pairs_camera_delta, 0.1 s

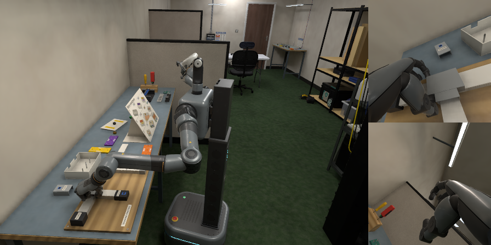R -36 -475 2046, -28 8 96, -37 -93 -3, 31, tips 17 14 108, 27 79 110, 6 44 75, -13 40 67. L -431 340 1059, -5 80 60, 98 -7 17, 24, tips 16 -19 108, 26 -74 109, 6 -45 64, -14 -43 56. Base. Camera 1626, 2 -91 -42

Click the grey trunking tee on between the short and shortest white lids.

R: position x=+0 y=+0 z=+0 thumb thumb_x=+0 thumb_y=+0 thumb_z=+0 index index_x=+0 index_y=+0 index_z=+0 middle middle_x=+0 middle_y=+0 middle_z=+0 ring ring_x=+0 ring_y=+0 ring_z=+0 | L: position x=+0 y=+3 z=+1 grip=-16 thumb thumb_x=+6 thumb_y=-28 thumb_z=-12 index index_x=-2 index_y=+26 index_z=-13 middle middle_x=+0 middle_y=+0 middle_z=+0 ring ring_x=+0 ring_y=+0 ring_z=+0 | base forward=+0 left=+0 turn_left=+0.0
